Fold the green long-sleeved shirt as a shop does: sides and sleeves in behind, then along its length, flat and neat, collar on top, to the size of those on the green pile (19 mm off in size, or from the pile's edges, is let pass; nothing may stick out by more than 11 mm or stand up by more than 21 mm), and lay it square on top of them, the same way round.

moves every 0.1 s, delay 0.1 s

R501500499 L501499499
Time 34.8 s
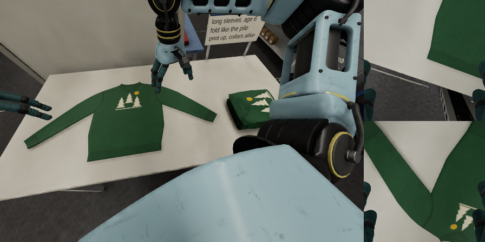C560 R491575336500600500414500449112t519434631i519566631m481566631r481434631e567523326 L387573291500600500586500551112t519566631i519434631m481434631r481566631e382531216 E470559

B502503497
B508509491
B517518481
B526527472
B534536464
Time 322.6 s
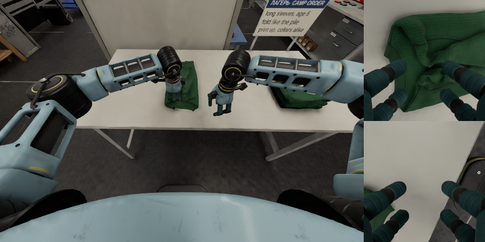C558 R536609340500599514528513405037t519473631i519526632m481527631r481474631e599543292 L490610362503594534504466594037t518526631i519473631m481473631r481526631e424558302 E500557

R470504547513511503500 L487503519504497500500
R471505548513511503500 L489504520504497501500
R472506548513511503500 L490505521504497501500
R473507546513510503500 L491505522504498501500
R475506543512509504500 L492506521504498501500
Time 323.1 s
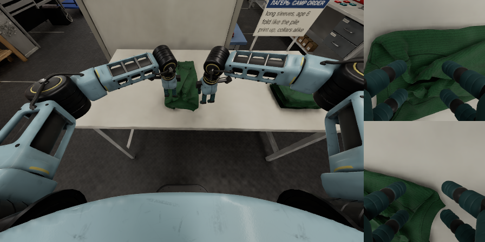C558 R526611357500596527514527405037t519473631i519526632m481527631r481474631e588545298 L486611369502593537501463593037t518526631i519473631m481473631r481526631e424559302 E500557

R477506539511508504500e467506512 L493506520504498501500
R481505533510507503500e470506510 L495505517
R486505526508506502500 L496504514503499500500
R491503517506504502500 L498502509
L499501504
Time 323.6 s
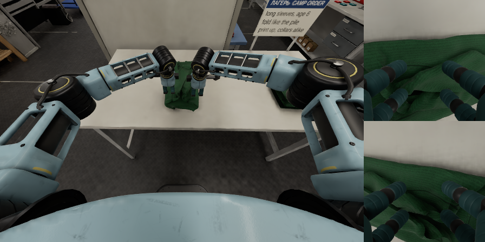C558 R517613372500592540503540408037t519473631i519526632m481527631r481474631e576548303 L483614377500591541499459591037t518526631i519473631m481473631r481526631e427560302 E500557

hold
hold
hold
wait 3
R501499499
hold
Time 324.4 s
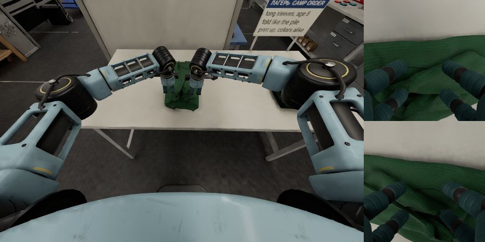C558 R516614374499591542501542409037t519473631i519526632m481527631r481474631e574548303 L483614378500591542499458591037t518526631i519473631m481473631r481526631e427560302 E500557

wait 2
R501504498 L500504499
R501510498 L500510500
R502517498 L499517500
R502521498 L499521500
R502522498 L499521500
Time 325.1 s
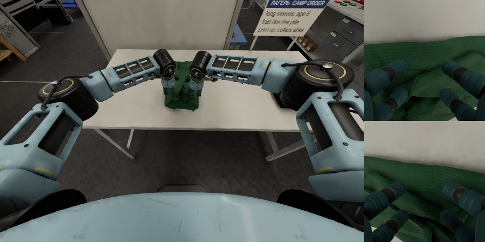C558 R516617374499591542501542409037t519473631i519526632m481527631r481474631e575550303 L483617378500591542499458591037t518526631i519473631m481473631r481526631e428561302 E500557

R501520498 L500519500
R501515499 L500516499
R501512499 L500512499
R500509499 L500509499
R500507499 L500507499
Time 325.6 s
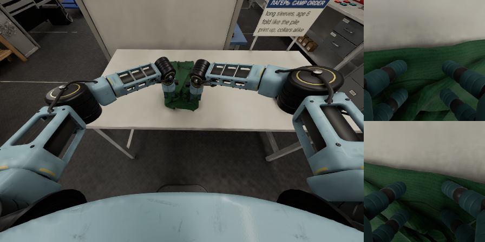C558 R517624374499591542501542409037t519473631i519526632m481527631r481474631e574553303 L483624379500591542499458591037t518526631i519473631m481473631r481526631e429564302 E500557

R500505499 L500505498
R500504498 L499504498
hold
Li500499500
hold
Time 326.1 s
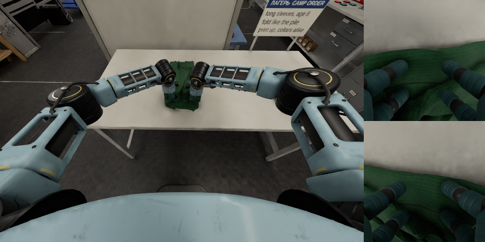C558 R517626374499591542501542409037t519473631i519526631m481526631r481474631e574554303 L483626378500591542499458591036t518526631i519475631m481474631r481526631e429565302 E500557

Rm500501500
Ri500502499 Li500497501
hold
L500500499m500498501
R500500496i500502500m500502500 L500500497
R500500493 L500500493i500496501
R500499489 L500501488
R500499485 L500501484m500497501
R500499482i500502501 L500501481i500496500
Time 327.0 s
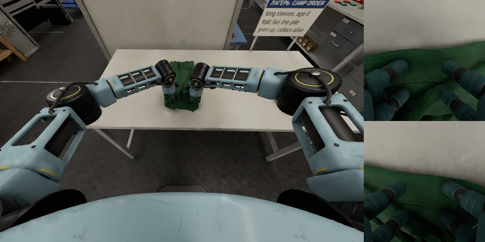C558 R517626373499590543501543410037t519473631i519527630m481526631r481474631e575554303 L483626377500591542499458591036t518526631i519474631m481474631r481526631e428565301 E500557

R500500480m500502501 L499501480i500495500
R500500479 L500501478
R500500479i500501501m500502501 L499501478m500496500
R500500479 L500501479
R501500480 L499501480
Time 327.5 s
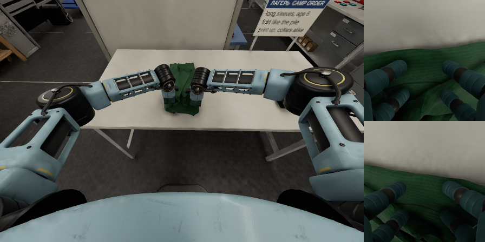C558 R517626366499590543501543410038t519473631i519527631m481526631r481474631e579553302 L483626370500590543499457590037t518526631i519473631m481474631r481526631e423566300 E500557

R500500483 L500501483i500495501
R500500486 L500501486m500496501
L500501491
Rm500503500 L500501494
hold
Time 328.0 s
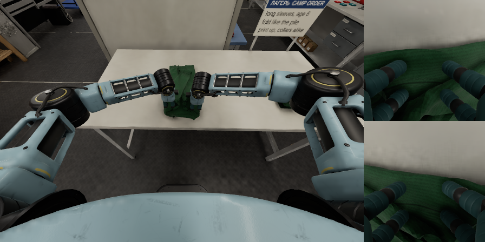C558 R517626360499590543501543410037t519473631i519527631m481527631r481474631e581553301 L483626364500591542499458591037t518526631i519473631m481473631r481526631e420566299 E500557

Li500496502
Rm500502500
hold
R500500498i500502500 Li500495501
R500500496 L500501496
R500500493 L500501493
R500500490e501496500 L499501488
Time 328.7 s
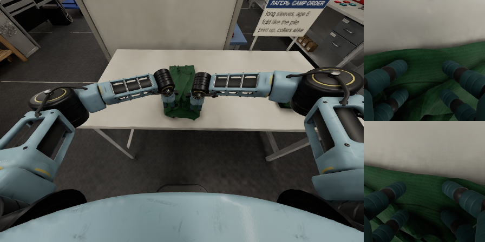C558 R517626359499591542501542409037t519473631i519527631m481527631r481474631e582553301 L483626364500591542499458591037t518526631i519474632m481473631r481526631e419566299 E500557

R500500486 L499501485
R500500483 L499502482
R500500481 L500502479
R500500480 L500502477i500494500
R500500479 L500502476
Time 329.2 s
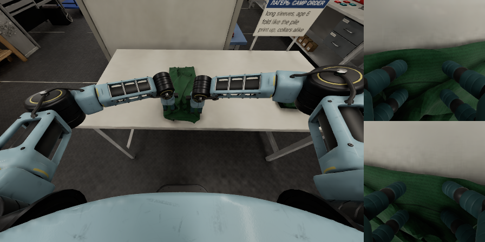C558 R517626354499590543501543410038t519473631i519527631m481527631r481474631e583551301 L483626358500591542499458591037t518526631i519474632m481473631r481526631e417566298 E500557

R500500478 L500502476
R500501478 L500502477
R500501480 L500502478e494497498
R500501482 L500502480m500496500e495498498
R500500485 L499501482
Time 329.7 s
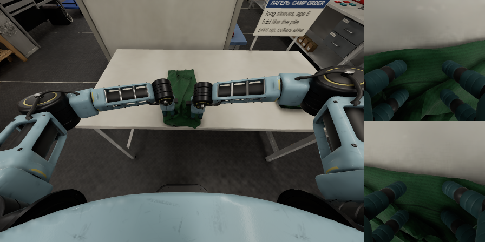C558 R517626346499590543501543410038t519473631i519527631m481527631r481474631e586551300 L483626350500590543499457590037t518526631i519473631m481473631r481526631e413566297 E500557

R500500487 L499501486
L499501490
hold
hold
Rm500501501
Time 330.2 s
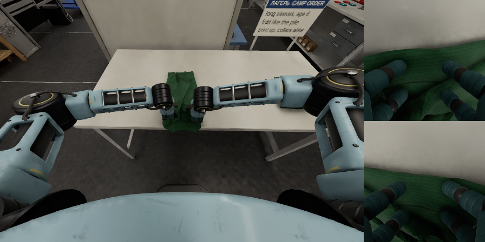C558 R517626342499591543501543409037t519473631i519527631m481527631r481474631e587551299 L483626345500591542499458591038t518526631i519473631m481473631r481526631e412566296 E500557

hold
hold
Lm500497501
hold
Rm500502500 Li500496501
hold
hold
hold
hold
hold
hold
hold
Li500496502
hold
hold
hold
Lm500497501
Li500495500
hold
hold
hold
L500502499
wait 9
Rm500502500
hold
Lm500497500
hold
hold
Lm500496500
R500500497m500501500 L500501498
R500500495 L500501494
R500500491 L500501490
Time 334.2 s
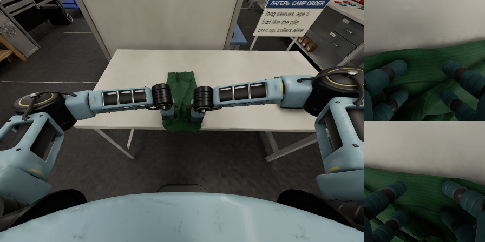C558 R517626342499591542501542409037t519473631i519527631m481527631r481474631e587551299 L483626345500591542499458591037t518526631i519473631m481473631r481526631e412566296 E500557

R500500488 L500502485m500497501
R500500486 L500502484
R500500486 L500502484
R500501489 L500501488
L500501492
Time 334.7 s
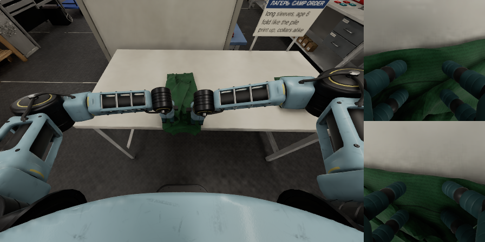C558 R517626338499591543501543409037t519473631i519527631m481527631r481474631e588551299 L483626341500591542499458591037t518526631i519473631m481473631r481526631e411566295 E500557

hold
hold
R500500499m500502501
Ri500502500
hold
hold
Lm500496501
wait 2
Li500494501
R500499499r500499500 Lt500501500r500501500
R500494499i500502501m500503501 L499496498
R500488499i500503501 L499489496m500495501
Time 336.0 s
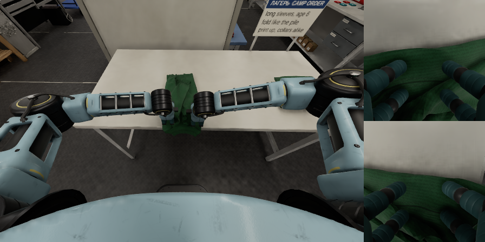C558 R517626336499591542501542409037t519473631i519527631m481527631r481474631e588551299 L483626339500591542499458591037t518527631i519473631m481473631r481527631e410566295 E500557

R499481498501500500500m500503500 L499482494501500500500
R499476497502500500500t500499500i500501500m500501500r500499500 L499476492502500500500t500501500i500496500m500497500r500501500
R499477496503500500500i500499499m500499499 L499477491503500500500i500501499m500501499
R500480496503500500500t500498500i500500499m500500499r500498500e500488499 L499480489504500500500t500502500i500502499r500502500
R500487492504500499500 L499487486505500500500i500503499
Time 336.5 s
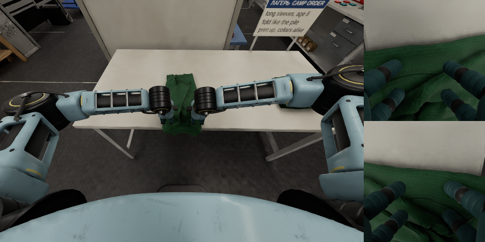C558 R517620336499590544501544410040t519472631i519529631m481529632r481472631e589548298 L483620337500590544499456590044t518528631i519468632m481469632r481528631e409564295 E500557

R500493487506500499500t500497500i500502500m500502500r500497500 L499493481506500500500t500502500i500501500m500499500r500503500
R500497477508500500500t500498500 L500497474508500500500t500502500m500499500
R500499469510500500500t500497500i500503500m500503500r500497500 L500499468510500501500t500503500i500498500m500497500r500503500
R500499463512500500500i500503500 L500500463512500501500
R500500460514500500500t500496500i500504500m500504500r500496500 L500500461513500500500t500504500i500496500m500496500r500504500
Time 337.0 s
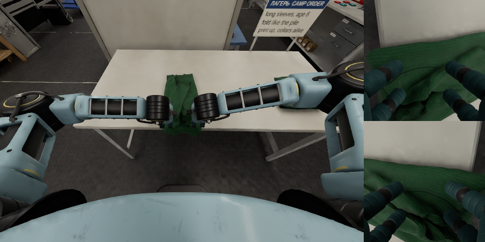C558 R517617329500585552501552415045t519469631i519530631m481531631r481469631e590547298 L483617328500585553499447585046t518531631i519469631m481469631r481531631e407565294 E500557

R500500461514500500500t500497500 L500500463514500500500e505508501
R500501464514500500500t500496500i500504500m500504500r500496500e485508507 L500501466514499500500t500504500i500496500m500496500r500504500e510502506
R500504469515500500500e481510509 L501503470514499500500t500502500e515497510
R500507474515500500500t500497500i500504500m500504500r500496500e477513510 L501507474515500500500t500503500i500496500m500496500r500504500e520496511
R500513476516500500500e472518510 L501512476515500500500e526496513
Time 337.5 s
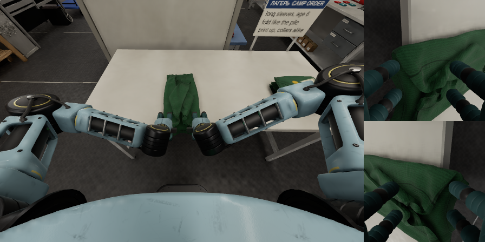C558 R517616317499575566501566425053t519465631i519535631m481535631r481465631e586549300 L483617316499575567499433575054t518535631i519465631m481465631r481535631e409566295 E500557

R500518478516500500500t500497500i500504500m500504500r500496500e464519511 L501518477516500500500t500504500i500496500m500496500r500504500e542483520
R499521479516500500500e456517511 L500521480516500500500e557474523
R499523482516500500500t500497500i500503500m500503500r500497500e449512510 L499523483516500500500t500503500i500497500m500497500r500503500e567473522
R500521485514500500500e448508508 L498521487514500501500e564480515
R500518489512500500500e453505505 L498518490511500501500e554490508
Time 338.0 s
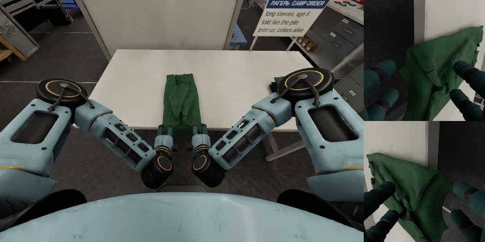C558 R517623309499559581501581441061t519461631i519539631m481539631r481461631e572555304 L483623308500559581499419559062t518539631i519461631m481461631r481539631e426560302 E500557

R500511493e467502502 L499512494507499500500e535497503
R500506496504500500500
hold
hold
hold
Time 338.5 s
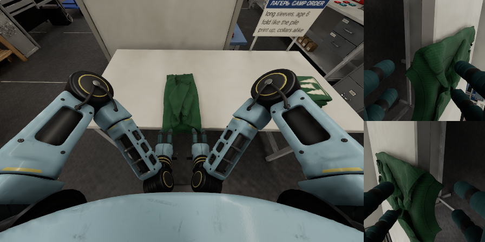C558 R517627306499550587501587450063t519460631i519540631m481540631r481460631e560557305 L483628306499550587499413550064t518540631i519460631m481460631r481540631e440558304 E500557

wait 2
R500501500t500498500i500502500m500502500r500498500 L500501499t500502500i500498500m500498500r500502500e503498500
R500502500t500496500i500504500m500504500r500496500 L500503500t500504500i500496500m500496500r500504500e507496500
R500504501 L500505501e507499499
R500505501t500495500i500506500m500505500r500494500 L501507502t500505500i500494500m500494500r500506500
R499506502t500496500m500505500 L501508502
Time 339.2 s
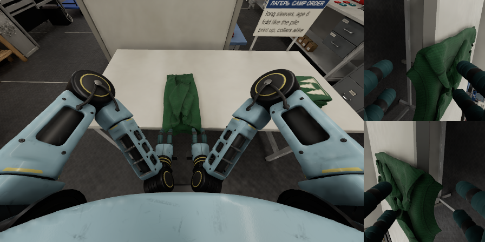C558 R517628307499550587501587450069t519457631i519542631m481542631r481458631e560557305 L483628306499550587499413550069t518543631i519458631m481458631r481542631e441557304 E500557

R499507503t500495500i500506500m500506500r500494500e497500500 L501509503t500505500i500494500m500494500r500506500
R499508504t500495500i500505500m500505500r500495500e497500500 L501510504t500505500i500495500m500495500r500505500
R499508505t500495500i500506500m500506500r500494500e496499500 L501510505t500506500i500494500m500494500r500506500
R499507505t500495500i500505500m500505500r500495500e497499500 L501510506t500505500i500495500m500495500r500505500
R499507506t500495500i500506500m500506500r500494500e496498500 L501509506t500505500i500494500m500494500r500506500
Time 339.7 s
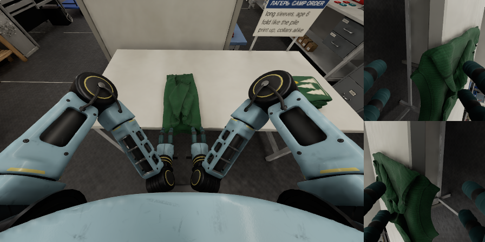C558 R517631308499550587501587450083t519450631i519549631m481549631r481451631e559558305 L484632308499550587499413550083t518550631i519451631m481450631r481549631e442559304 E500557

R500506507t500495500i500505500m500505500r500495500e498497500 L501508507t500504500i500495500m500495500r500505500e503499500
R500506508t500495500i500506500m500506500r500494500e499497500 L501507507t500505500i500494500m500494500r500506500e504498500
R500504508t500496500e500497500 L501506508
R500503509t500496500i500504500m500504500r500496500e501496500 L501504509t500504500i500496500m500496500r500504500
R500502511i500503500m500503500 L500503511
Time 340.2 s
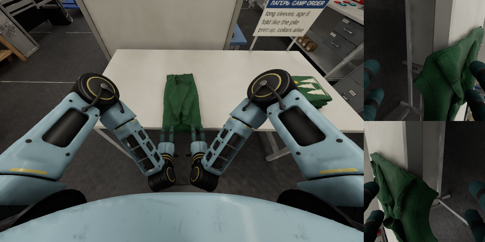C558 R517633311499550587501587450098t519443631i519557631m481557631r481443631e557557305 L484635311499550587499413550098t518557631i519443631m481443631r481557631e443559304 E500557

R500501514t500497500i500503500m500503500r500497500 L500501514t500503500i500497500m500497500r500503500
R500501519 L500501519
R500500524t500497500i500503500m500503500r500497500 L500500524501500500500t500503500i500497500m500497500r500503500
R500500528501500500500e505487501 L500500528e497487501
R500500531t500498500i500503500m500502500r500497500e503487500 L499500531t500502500i500498500m500498500r500503500
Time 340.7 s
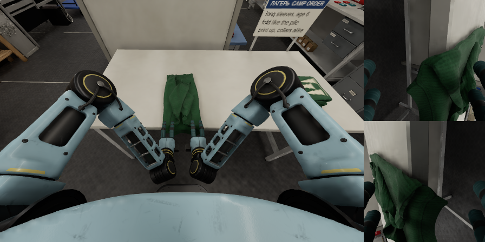C558 R517635317499550587501587450106t519439631i519561631m481561631r481439631e559555305 L484637317499550587499413550106t518561631i519439631m481439631r481561631e442557304 E500557

R500500531e503488500 L500500531501501500500
R500499530501500500500t500499500m500501500e504489500 L500499530t500501500i500498500m500499500
R500499526m500501500e504491500 L500499526i500499500m500499500
R500499521 L500499521501500500500
R500499513 L500499513
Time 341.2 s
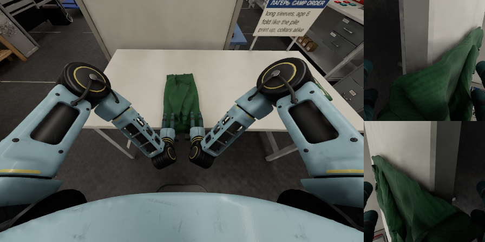C558 R517634329499549587501587451111t519436631i519564631m481564631r481436631e561550305 L484636329499549587499413549112t518564631i519436631m481436631r481564631e440552304 E500557

hold
R500499502 L500499502
hold
hold
hold
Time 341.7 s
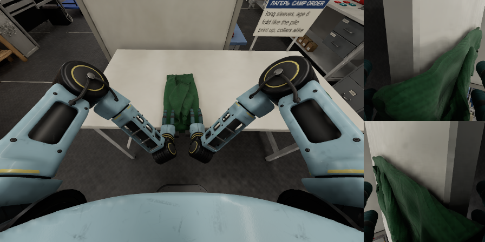C558 R517635333499549587501587451112t519436631i519564631m481564631r481436631e561549305 L484637333499548588499412548112t518564631i519436631m481436631r481564631e440552304 E500557

R500498498t500503500i500496501m500496501r500504501 L500498498t500498500i500504501m500504501r500496501
R500497496t500507502i500488503m500489503r500511503 L500496496t500493502i500511503m500511503r500488503
R500495494t500503501i500494502m500494502r500505502 L500493494t500497501i500506502m500506502r500494502
R500494493t500511502i500483503m500483503r500517503 L500492492t500489502i500517503m500517503r500483503
R500493492t500502499i500500498m500500498r500500498 L500491492t500499499i500500498m500500498r500500498
R500493492 L500491492
R500493491t500500498i500504497m500504497r500496497 L499491492t500501498i500496497m500496497r500504497
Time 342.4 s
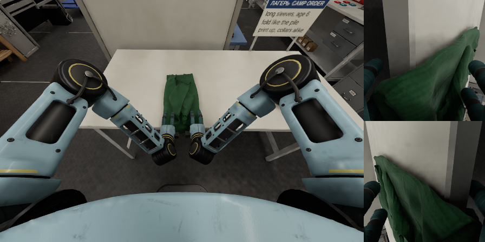C558 R517633331499549587501587451089t519446633i519551634m481551634r481448634e561548305 L484634331499548588499412548090t518555633i519449634m481449634r481551634e439550304 E500557

R500494492t500502499i500499498m500500498r500500498 L499492492t500498499i500500499m500500499r500499499
R500494491t500504499m500497499r500503499 L500493491t500497499i500503499m500503499
R500495492t500504501i500493501m500494501r500506501 L500493491t500496500i500504500m500504500r500495500
R500495492t500513501i500480501m500480501r500520501 L501493491t500495500i500504500m500504500
R500495492t500502500i500498500m500498500r500502500 L500493492t500494501i500508501m500508501r500492501
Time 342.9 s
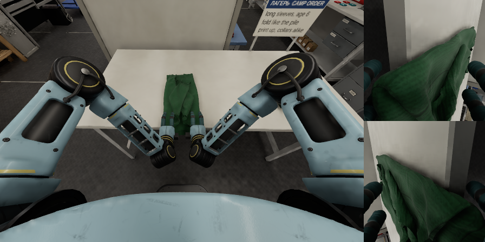C558 R517631328499549587501587451088t519448631i519552631m481553631r481447631e562547305 L484632328499548587499413548091t518554631i519447631m481447631r481553631e439549304 E500557

R500495492t500506500i500490500m500491500r500508500 L500493493t500496500i500504500m500504500r500497500
R500493493t500511499i500478499m500480499r500515499 L500493493t500493501i500511501m500511501r500489501e502494500
R500493494t500517499i500472498m500473498r500523498 L500493494t500497499i500502499m500502499r500498499
R500493496m500478498r500519498 L500493495t500495500i500508500m500508500r500492500
R500493498t500495500i500505500m500506500r500492500 L500493496499500500500t500486499i500521498m500521498r500480498
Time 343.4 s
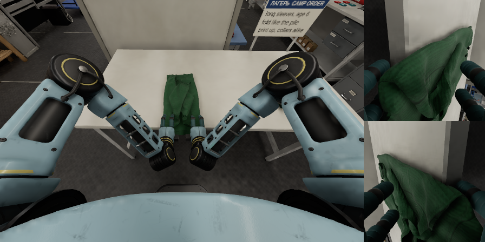C558 R517629325499549587501587451059t519463631i519538631m481537632r481466632e562547305 L484629326499548588499412548074t518546632i519456632m481456632r481544632e439547305 E500557

R500493499t500494500i500508500m500510500r500489500 L500493496t500495500i500504500m500504500r500496500
R500493498500500500500t500493500i500511500m500513500r500487500 L500493497i500502500m500502500r500498500
R500493497t500499500i500505500m500505500r500496500 L500493497499500500500t500501500i500495500m500495500r500505500
R500493497499500500500t500501500i500500499m500499500r500499500e500492499 L500494497
R500494497i500498500 L500495497
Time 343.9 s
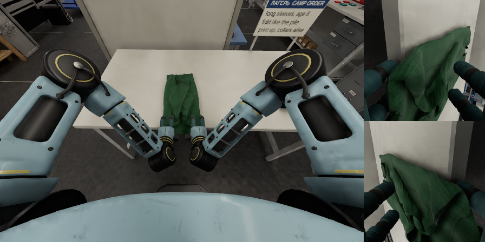C558 R517626324499549587501587451063t519461631i519541631m481541631r481461631e563545305 L484626324500549587499413549060t518539631i519463631m481463631r481537631e438545304 E500557

Ri500497500
hold
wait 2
R500500499t500502500i500497500m500497500r500503500 L500500499t500498500i500503500m500503500r500497500
R500501498t500507499i500489499m500489499r500511499 L500501498t500493499i500511499m500511499r500489499
R500502498t500505500i500495500m500495500r500505500 L500502498t500497500i500504500m500504500r500496500
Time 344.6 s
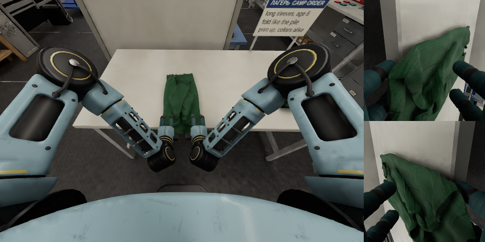C558 R517625324499550587501587450059t519462631i519538631m481538631r481462631e562543305 L484625324499550587499413550059t518538631i519462631m481462631r481538631e438544304 E500557

R500503497t500505499i500493499m500493499r500507499 L500502497t500489498i500515497m500515497r500485497
Rt500513498i500482496m500482496r500518496 L500502497t500497500i500501500m500501500r500499500
R500503497t500502500i500496500m500496500r500504500 L500502497t500494500i500510499m500510499r500490499
Rt500509499i500487498m500486498r500514498 L500503497t500499501i500499501m500499501r500501501
R500502497t500500501i500500501m500499501r500500501 Lt500496500i500507499m500507499r500493499
